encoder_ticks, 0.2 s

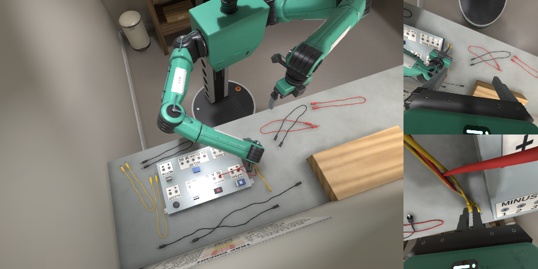R joints 101 35 -120 87 -51 80 60, 553 -190 26, -47 17 -87, -35 -94 1, 10. L joints 122 9 -95 79 -59 96 -110, 553 -47 346, 0 0 -100, 0 100 0, 110. Torso joints 554. Base. Camera 813 -466 1033, -38 10 -92, 46 88 -10
3200,2443,677,3041,1468,2964,2734,10,3436,2150,968,2942,1375,3146,797,110,554,0,0,2048

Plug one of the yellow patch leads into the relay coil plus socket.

3189,2444,675,3041,1463,2948,2729,0,3436,2147,968,2936,1375,3148,794,110,553,0,0,2048
